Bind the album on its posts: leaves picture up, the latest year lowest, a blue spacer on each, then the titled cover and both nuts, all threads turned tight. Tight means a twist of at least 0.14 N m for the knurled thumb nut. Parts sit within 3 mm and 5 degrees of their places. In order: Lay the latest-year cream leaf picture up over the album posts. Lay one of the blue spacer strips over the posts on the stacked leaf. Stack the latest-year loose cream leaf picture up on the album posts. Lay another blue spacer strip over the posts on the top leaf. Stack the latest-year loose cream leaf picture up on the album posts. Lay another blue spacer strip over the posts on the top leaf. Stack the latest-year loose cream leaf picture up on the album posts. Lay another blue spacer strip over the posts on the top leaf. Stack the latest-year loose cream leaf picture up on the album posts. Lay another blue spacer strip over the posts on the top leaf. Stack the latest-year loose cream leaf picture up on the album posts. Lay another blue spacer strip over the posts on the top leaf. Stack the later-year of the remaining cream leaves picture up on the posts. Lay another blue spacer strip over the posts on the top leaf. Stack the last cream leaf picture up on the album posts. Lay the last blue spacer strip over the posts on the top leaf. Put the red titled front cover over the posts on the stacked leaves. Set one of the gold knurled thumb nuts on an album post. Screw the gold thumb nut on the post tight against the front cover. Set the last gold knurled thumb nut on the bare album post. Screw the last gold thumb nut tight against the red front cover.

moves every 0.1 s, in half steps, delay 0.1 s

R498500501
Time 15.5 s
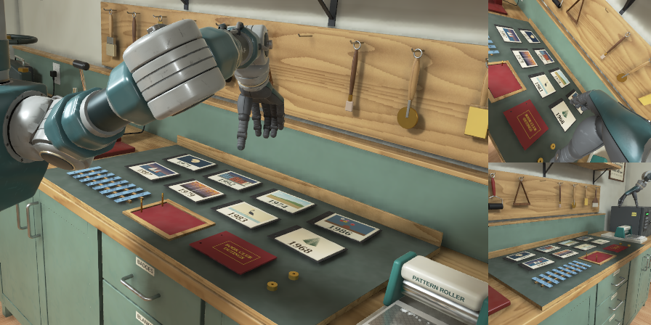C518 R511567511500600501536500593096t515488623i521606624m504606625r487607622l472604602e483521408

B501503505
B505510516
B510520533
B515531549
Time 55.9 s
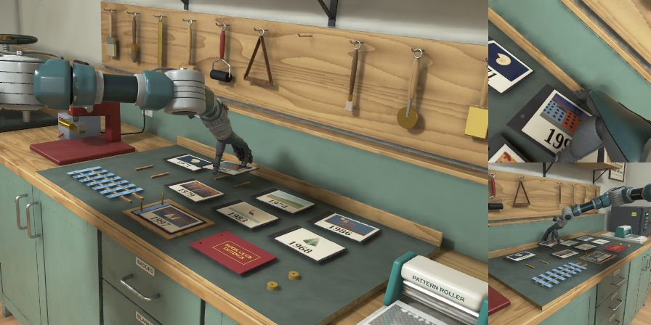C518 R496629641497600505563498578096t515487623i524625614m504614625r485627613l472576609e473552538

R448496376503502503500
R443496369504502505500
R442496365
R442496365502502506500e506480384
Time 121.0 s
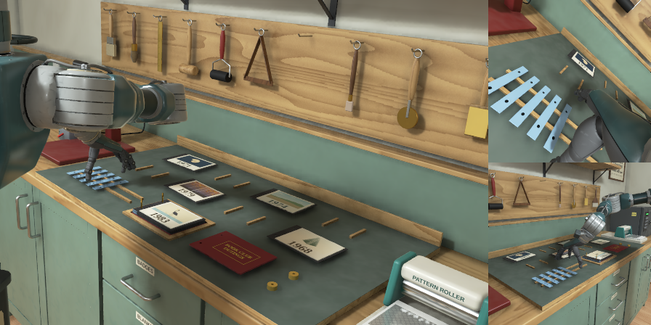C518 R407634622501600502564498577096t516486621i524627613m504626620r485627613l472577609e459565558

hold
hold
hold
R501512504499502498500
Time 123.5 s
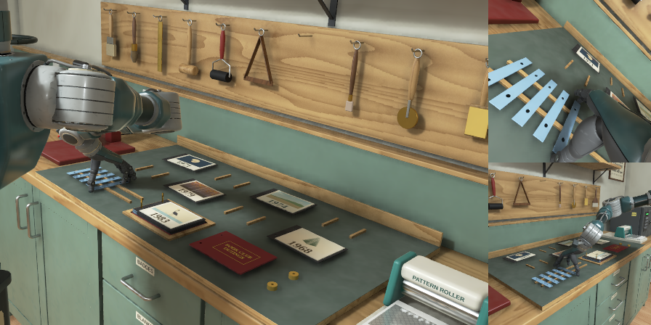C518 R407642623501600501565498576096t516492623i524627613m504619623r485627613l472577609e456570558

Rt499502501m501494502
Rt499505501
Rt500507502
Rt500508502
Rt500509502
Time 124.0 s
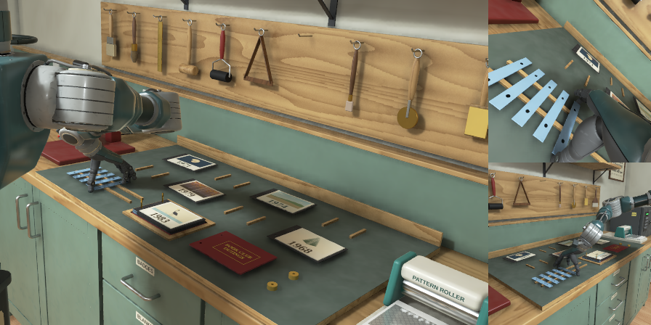C518 R407642623501600501565498576096t516492624i524627613m504618624r485627613l472577609e456570558

Rt500509502
hold
R499502498
R499506498
hold
R499504498t500499500
R499492498t500501500
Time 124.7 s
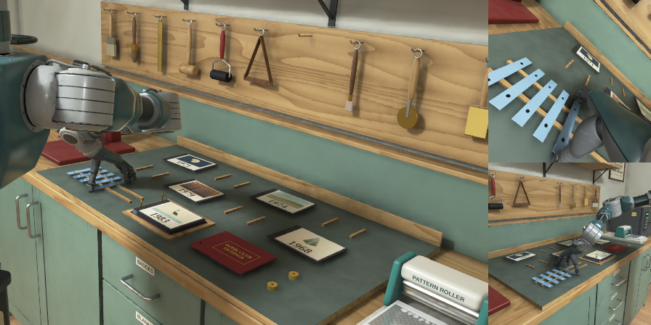C518 R408642623501600501565498576096t516492624i524627613m504618623r485627613l472577609e456570558

R499476496t499500500e500482506
R499454496
R502440493t499502501
R509444489t499503501
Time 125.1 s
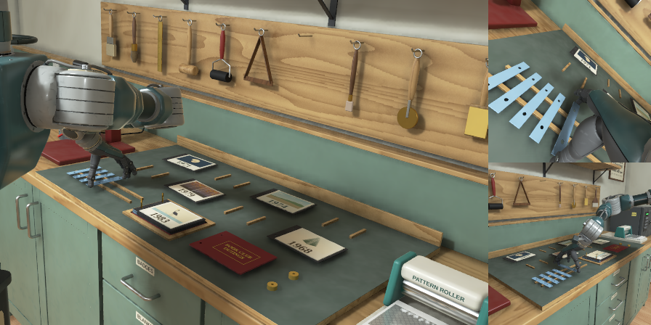C518 R408635623501600501565498576096t515489623i524627613m504616624r485627613l472577609e458565558

R515458485t498503501
R509476489t498501500
R502490493t498500500
hold
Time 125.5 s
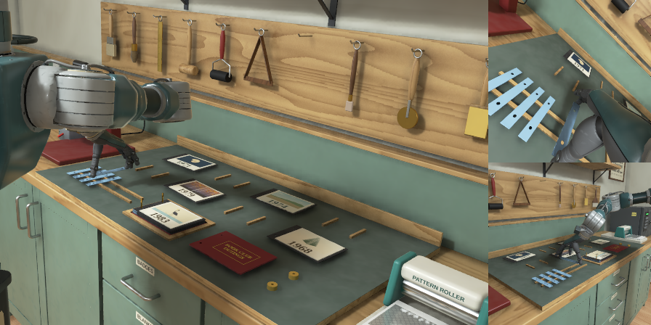C518 R410629621501600501565498576096t513488623i524627613m504615624r485627613l472577609e462562558

hold
hold
hold
R509484489
R524470476
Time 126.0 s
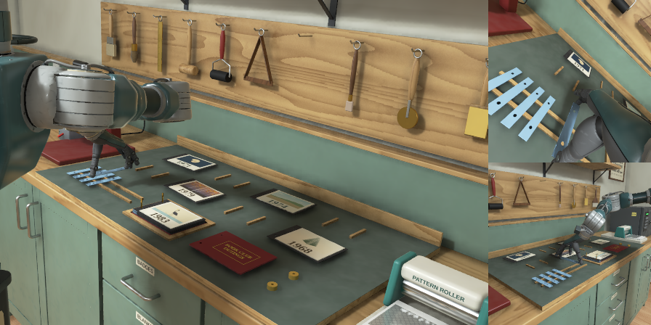C518 R410629621501600501565498576096t513487623i524627613m504615625r485627613l472577609e463562557

R551472452502502501500e566478477
R573488429505502503500
R592498413505502503500
R598498407505500503500
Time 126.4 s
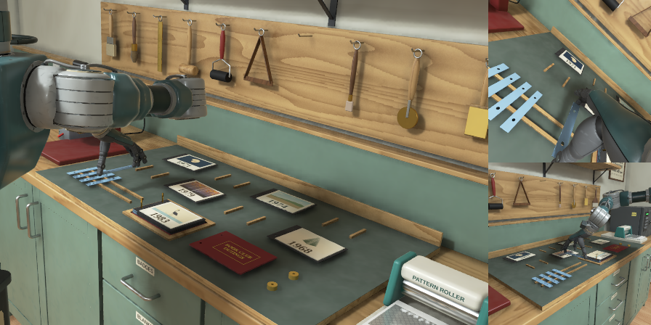C518 R422625610500600504566497575096t513487623i524627613m504615625r485627613l472577609e480559550

R597500410505500503500e606492420
R590500414505500503500e593488417
R571500429503500503500
R555502445
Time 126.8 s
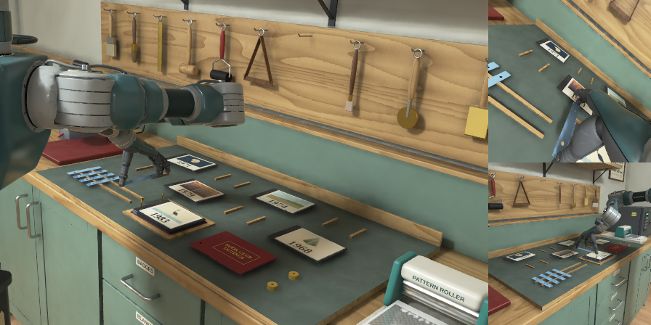C518 R441625593498600508566495575096t513487623i524627613m504615625r485627613l472577609e499558533

R536506465500502500500
R521508479
R507508490500500500500
R503506495
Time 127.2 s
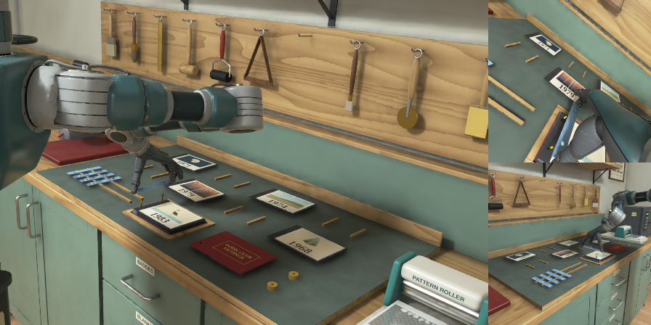C518 R448626586498600509566495575096t513487623i524627613m504615625r485627613l472577609e504558527

hold
R499500498
hold
hold
R490510501497500497500
